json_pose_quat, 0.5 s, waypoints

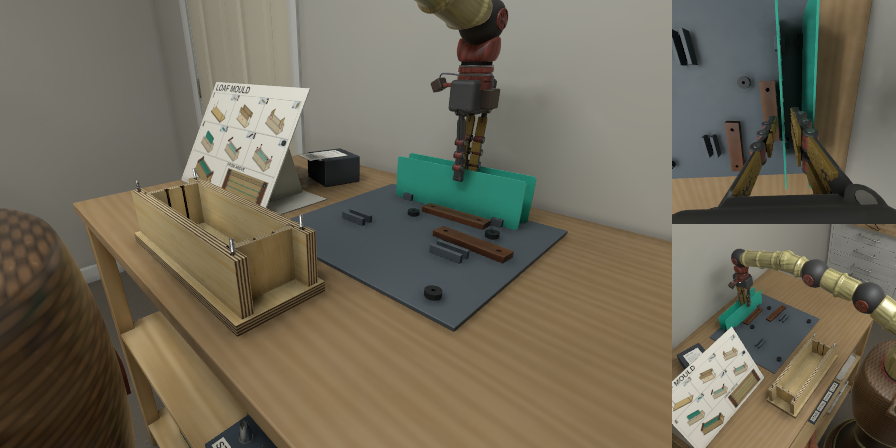R 887 5 106, 1 0 -100, 100 4 1, 22. Base. Camera 179 -410 325, 59 70 -40, 76 -65 -1
{"arm": {"position": [0.887, 0.005, 0.106], "rotation": [0.001, 0.692, 0.722, 0.003], "gripper": 0.022}, "base": [0.000, 0.000, 0.000]}

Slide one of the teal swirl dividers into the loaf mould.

{"arm": {"position": [0.887, 0.005, 0.105], "rotation": [0.001, 0.692, 0.722, 0.002], "gripper": 0.000}}
